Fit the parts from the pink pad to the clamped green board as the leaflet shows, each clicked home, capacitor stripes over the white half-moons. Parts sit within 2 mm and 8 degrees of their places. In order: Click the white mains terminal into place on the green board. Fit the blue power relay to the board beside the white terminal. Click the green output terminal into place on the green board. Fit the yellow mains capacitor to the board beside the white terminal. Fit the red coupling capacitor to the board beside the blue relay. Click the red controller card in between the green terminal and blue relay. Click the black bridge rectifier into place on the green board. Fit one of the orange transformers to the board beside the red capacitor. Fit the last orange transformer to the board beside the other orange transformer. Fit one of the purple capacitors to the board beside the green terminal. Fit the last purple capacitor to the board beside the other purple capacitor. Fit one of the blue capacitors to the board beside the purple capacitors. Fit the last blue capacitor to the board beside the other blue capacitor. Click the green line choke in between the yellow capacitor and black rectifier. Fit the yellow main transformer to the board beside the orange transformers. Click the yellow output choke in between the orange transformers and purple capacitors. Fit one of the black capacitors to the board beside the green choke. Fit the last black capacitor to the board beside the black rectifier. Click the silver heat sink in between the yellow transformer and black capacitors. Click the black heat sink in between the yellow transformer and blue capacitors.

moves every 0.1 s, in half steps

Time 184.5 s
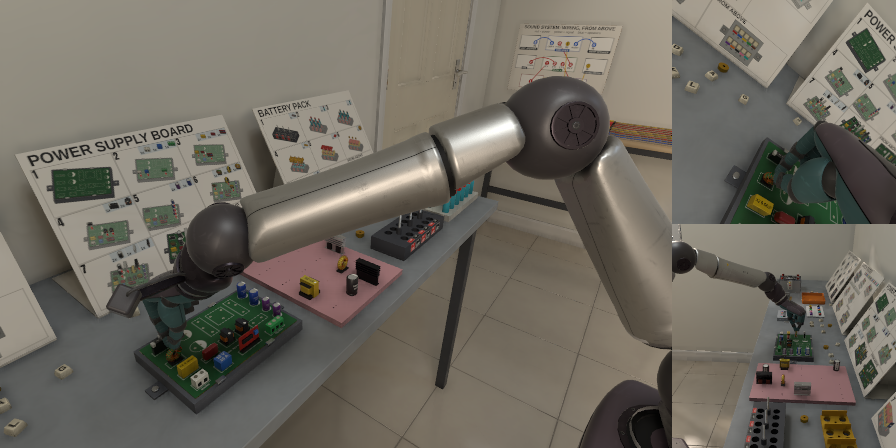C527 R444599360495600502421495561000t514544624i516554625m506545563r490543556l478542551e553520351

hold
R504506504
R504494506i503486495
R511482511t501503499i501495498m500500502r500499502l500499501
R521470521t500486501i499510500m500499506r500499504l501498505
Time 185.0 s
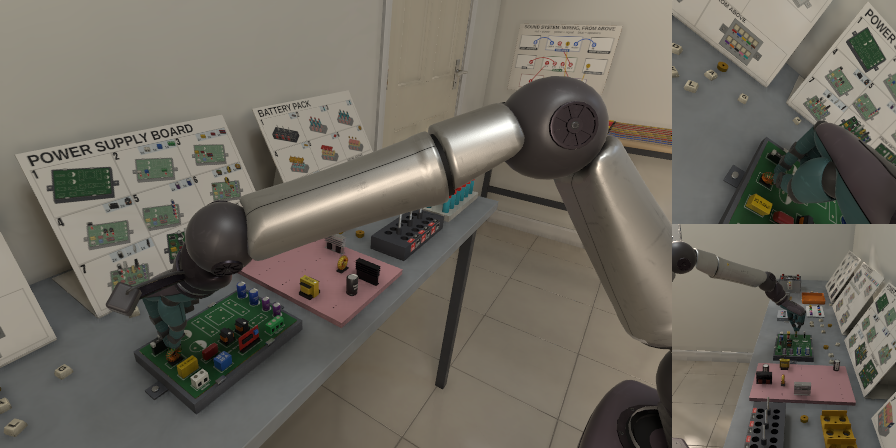C527 R444599361496600502421495561000t515544624i517553626m506545563r490543556l478542551e554520351

R547466543t500476501i497521500m500498508r500497507l501497506
R572472566500500498500t500477500i498521500m500499505r500498507l501498506
R593484584m500500502r500499505
R602492596498500496500m500500502r500500502e580464533
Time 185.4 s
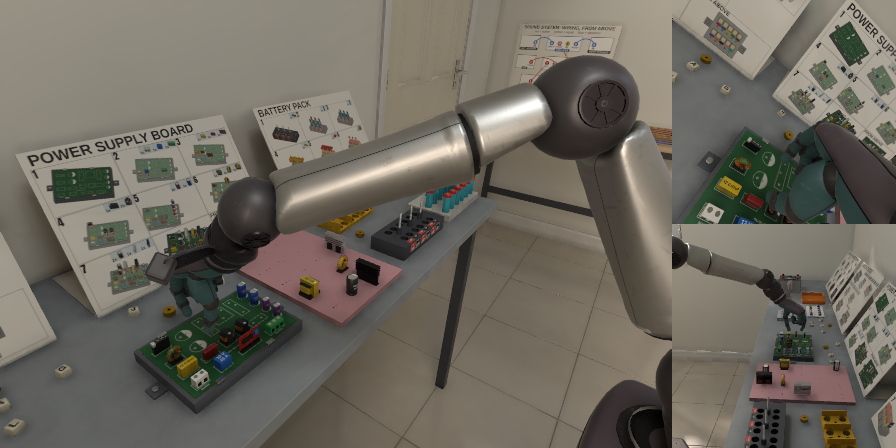C527 R453595370496600502421496561024t515520624i515574625m506544570r490540564l479539558e562514353

R606496600m500500504r500500502l500500501e582468535
R609498601r500500501l500500501
R608498599498500498500
R608500599498500496500
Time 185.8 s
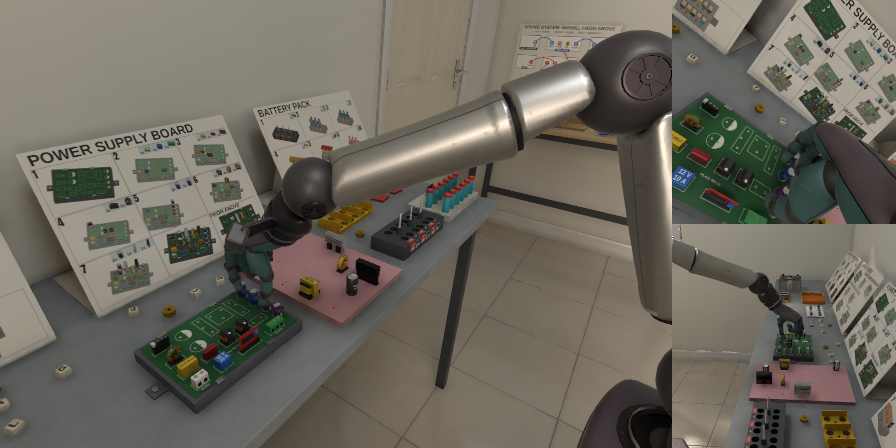C527 R469594386497600501421497561027t515518624i515576625m506544574r490540566l479539559e576509358

R606502600
R602506596
R585512579
R566516558500500498500
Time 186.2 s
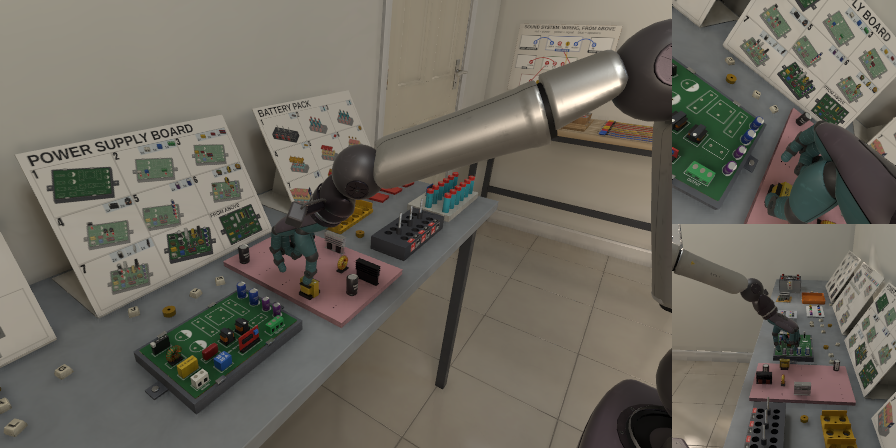C527 R485595401499600500421499561027t515518624i515576625m506544574r490540566l479539559e586507361

R538514534
R521508517
hold
hold
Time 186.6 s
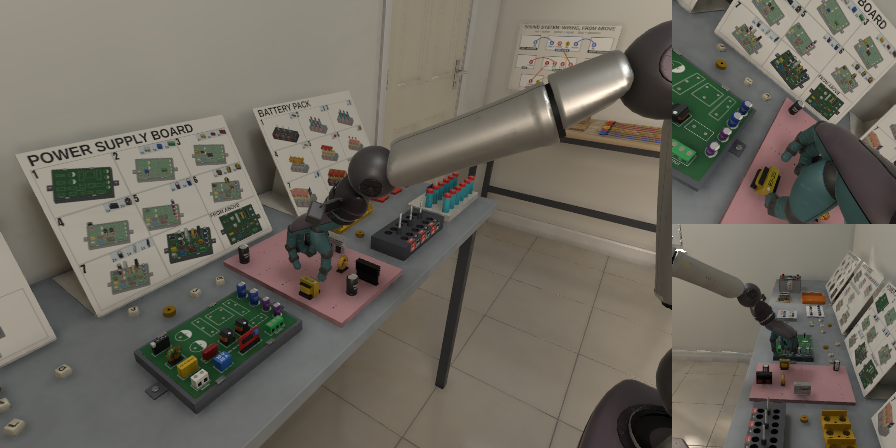C527 R490597405500600500421499561027t515518624i515576625m506544574r490540566l479539559e588507362

hold
R502510502
R502522502
R500532500498500500500
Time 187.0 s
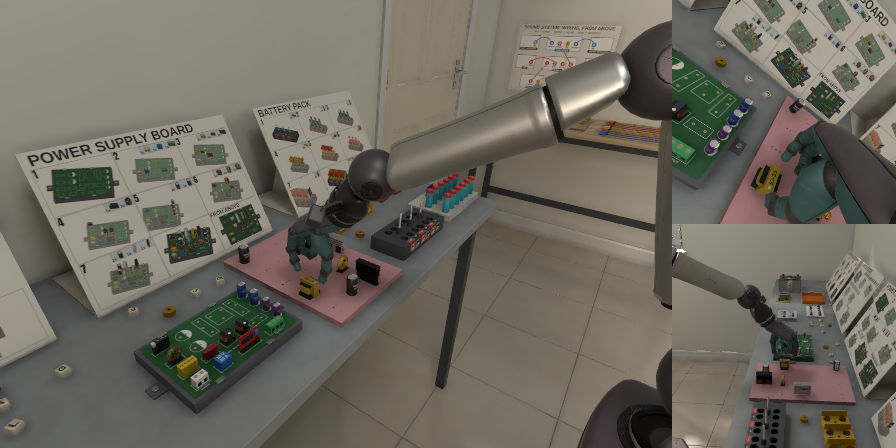C527 R490599405500600500421500561027t515518624i515576625m506544574r490540566l479539559e588507363

R500532500
R500524498
hold
hold
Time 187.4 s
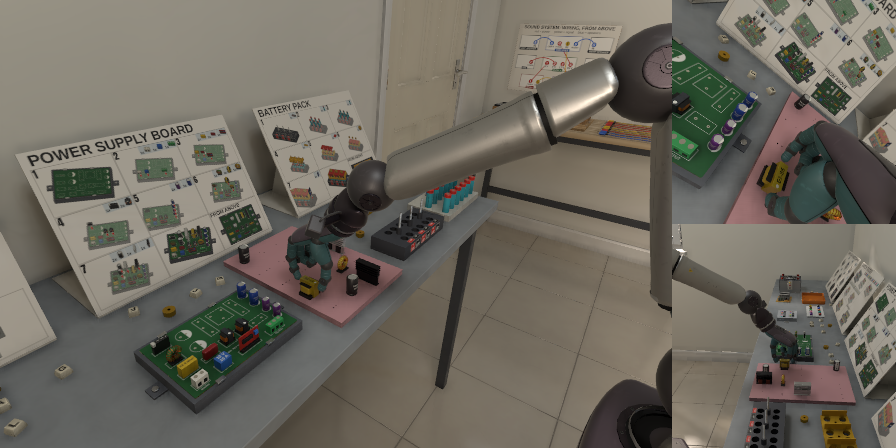C527 R490603405500600500421500561027t515518624i515576625m506544574r490540566l479539559e586508364

R502500500t500505500i500495500
hold
Ri500495500
Rt500504500i500495500
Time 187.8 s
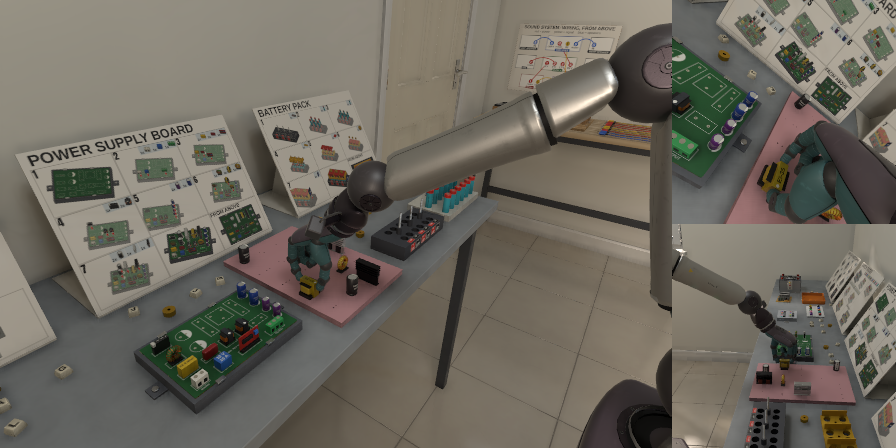C527 R490603405500600500421500561020t515522624i515571625m506544574r490540566l479539559e586508364

Ri500495500
Rt500499500i500499500
Rt501504499i501495499m500500499
Rt501509498i502491498m500500497r500500497l500501498
R502494500t501513497i502488497l501500497
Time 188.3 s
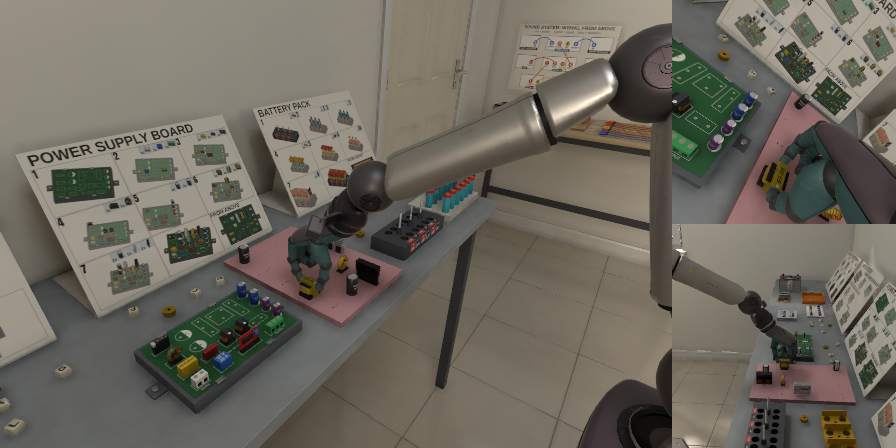C527 R490603405500600500421500561017t515524624i516568625m506544572r490540564l479539558e586508364

R502478500m500500497r500500497l501501497
R496456496t501512498i501488497m500500497r500500497l501501498e514496497
R475434486m500500497r500500497l500500498e508496494
R450422471502502500500m500500497r500500497l500500498e489500491
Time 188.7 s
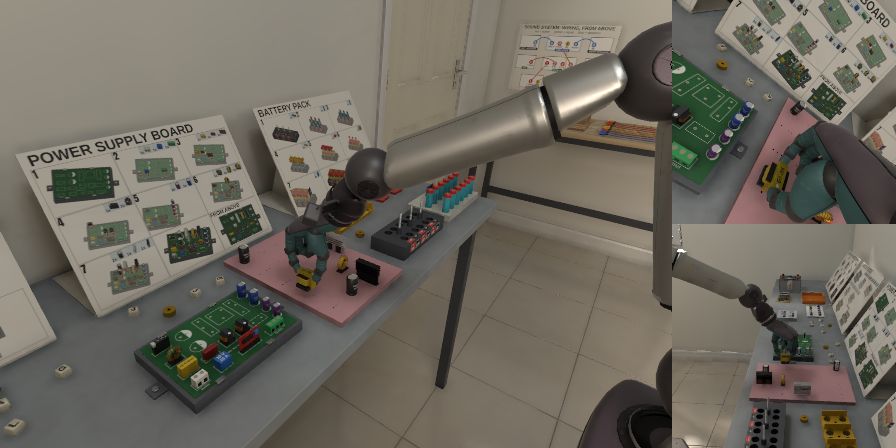C527 R488597404500600500421500561017t515524624i516568625m506544568r490540561l479540555e587507363

R419432455m500500497r500500497l500500498
R396450444502504502500
R384474437t501512497m500500497r500501498l500501498
R378492434502504502500
